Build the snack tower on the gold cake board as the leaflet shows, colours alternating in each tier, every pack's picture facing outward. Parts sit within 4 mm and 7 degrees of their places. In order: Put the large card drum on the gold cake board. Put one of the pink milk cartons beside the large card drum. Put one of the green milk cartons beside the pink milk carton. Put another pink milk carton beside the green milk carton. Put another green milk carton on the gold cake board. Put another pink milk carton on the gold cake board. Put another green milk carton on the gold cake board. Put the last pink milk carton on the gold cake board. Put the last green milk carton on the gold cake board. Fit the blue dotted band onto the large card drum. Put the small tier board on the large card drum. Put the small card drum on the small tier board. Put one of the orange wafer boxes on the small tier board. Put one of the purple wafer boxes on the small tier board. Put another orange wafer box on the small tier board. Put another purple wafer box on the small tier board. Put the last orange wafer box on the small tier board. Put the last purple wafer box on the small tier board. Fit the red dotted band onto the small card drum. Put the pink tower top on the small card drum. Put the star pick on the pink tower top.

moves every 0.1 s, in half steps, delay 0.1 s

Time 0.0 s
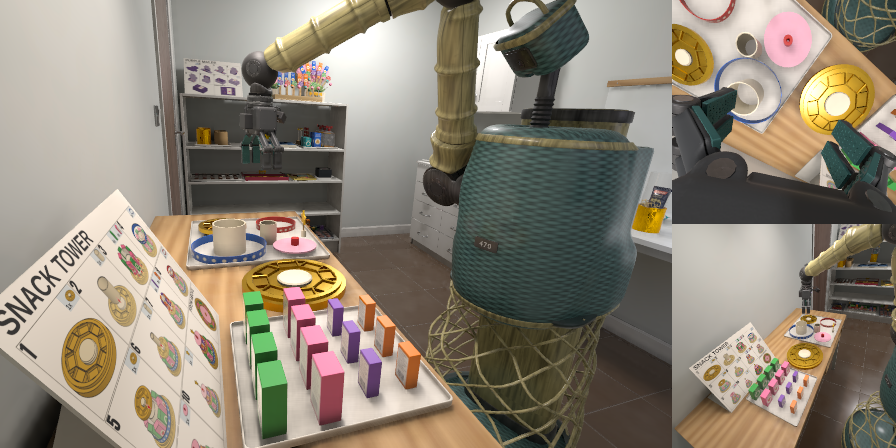C517 R453533487500600500560500420112e562426471

hold
R495506503
R485514508
R470530516
R452548525
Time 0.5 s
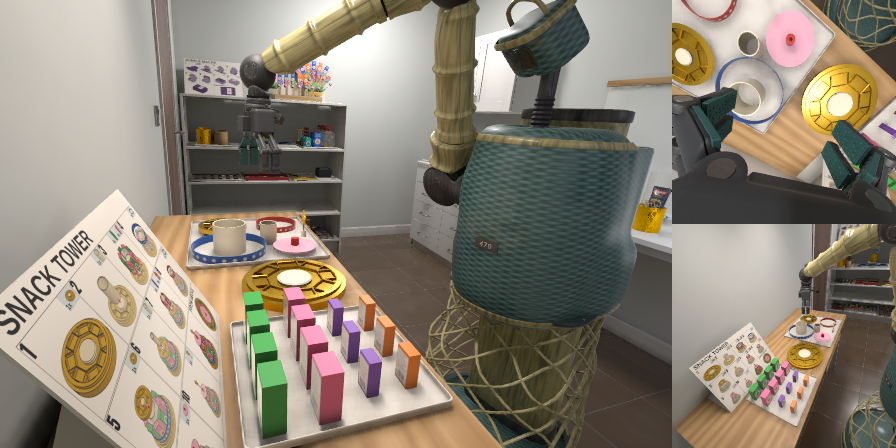C517 R451535488500600500560500420112e560426471

R438562530
R431570532e407530514
R431574532e405536514
R435576532e408538517
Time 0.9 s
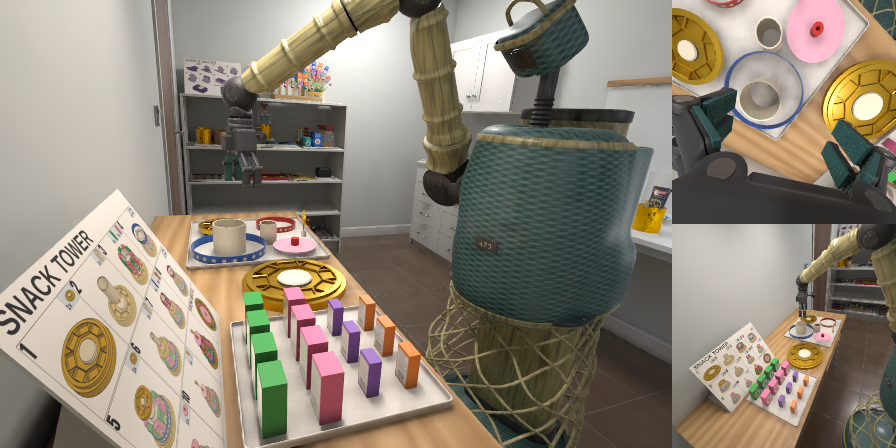C517 R437549494500600500560500420112e542431475

R448578525
R467580517
R485566508
R495542503
